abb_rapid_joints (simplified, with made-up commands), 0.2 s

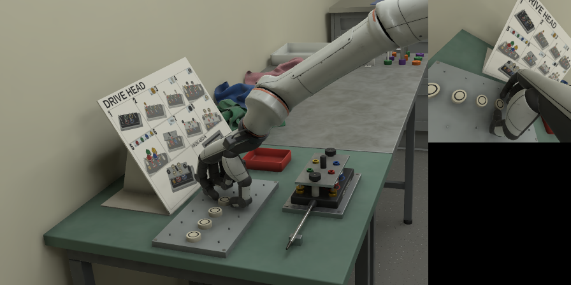R joints 27 14 109 -25 25 19, 616 -284 12, 0 0 -100, 79 -61 0, 20, tips 24 37 155, 24 96 156, 9 62 105, -14 58 94, -30 55 85. Torso joints 357. Base. Camera 444 875 599, 15 -93 -35, -99 -12 -9
MoveAbsJ [26.6,13.5,109.3,-24.5,24.7,19.4], v10, fine, tool0;
g_MoveTo 20.3;
Set_thumb [23.7,37.5,154.7];
Set_index [24.0,96.4,156.0];
Set_middle [9.0,61.8,105.1];
Set_ring [-14.0,57.6,93.7];
Set_little [-30.4,55.3,84.6];
Set_torso [357.2];
Set_base [0.0,0.0,0.0];

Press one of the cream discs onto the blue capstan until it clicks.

MoveAbsJ [26.6,13.6,109.3,-24.6,24.8,19.3], v10, fine, tool0;
g_MoveTo 14.7;
Set_thumb [24.6,41.5,154.7];
Set_index [24.1,92.8,156.8];
Set_middle [9.0,61.8,104.6];
Set_ring [-14.0,57.6,93.8];
Set_little [-30.1,55.4,84.6];
Set_base [-0.2,0.0,0.0];
